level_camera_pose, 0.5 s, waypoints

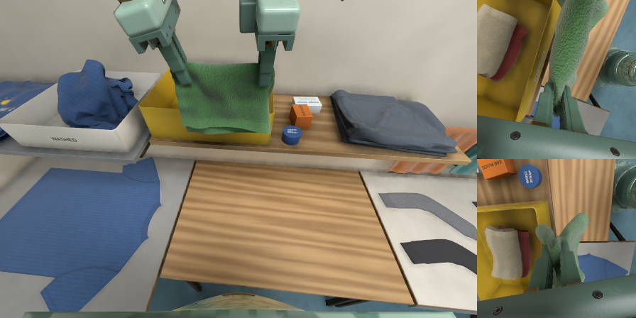R 46 151 340, 0 98 18, 4 18 -98, 11. L -97 150 343, 23 96 17, 2 17 -99, 10. Base. Head 0 48. Camera 826, 0 74 67, 100 0 0
R512538335500598518504518402011 L476538336523596517502517401010 B500500500 E500500

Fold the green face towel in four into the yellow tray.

R512538335500598518504518402006 L476538336522596517503516401006 B505519502 E500496
